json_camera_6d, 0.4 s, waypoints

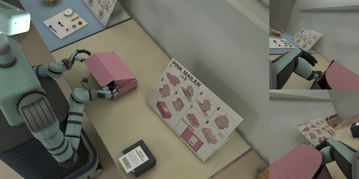R -94 -17 1338, 58 -49 65, 81 43 -40, 0, tips 13 33 104, 18 44 105, 5 43 105. L -255 -184 1439, 94 4 33, 13 88 -47, 27, tips 13 -20 105, 17 -59 106, 4 -59 106. Base. Camera 1207, 0 -56 -83
{"right": {"position": [-0.094, -0.017, 1.338], "rotation": [0.085, -0.763, -0.641, 0.811, 0.427, -0.400], "gripper": 0.000, "thumb": [0.013, 0.033, 0.104], "index": [0.018, 0.044, 0.105], "middle": [0.005, 0.043, 0.105]}, "left": {"position": [-0.255, -0.184, 1.439], "rotation": [0.303, -0.482, -0.822, 0.125, 0.875, -0.467], "gripper": 0.027, "thumb": [0.013, -0.020, 0.105], "index": [0.017, -0.059, 0.106], "middle": [0.004, -0.059, 0.106]}, "base": [0.000, 0.000, 0.000]}

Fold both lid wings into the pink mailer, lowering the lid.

{"right": {"position": [-0.094, -0.016, 1.341], "rotation": [0.088, -0.770, -0.633, 0.818, 0.418, -0.395], "gripper": 0.000, "thumb": [0.014, 0.061, 0.090], "index": [0.015, 0.023, 0.094], "middle": [0.004, 0.034, 0.100]}, "left": {"position": [-0.240, -0.230, 1.455], "rotation": [0.298, -0.414, -0.860, -0.114, 0.879, -0.462], "gripper": 0.029, "thumb": [0.013, -0.018, 0.105], "index": [0.017, -0.061, 0.106], "middle": [0.004, -0.061, 0.106]}, "base": [0.000, 0.000, 0.000]}
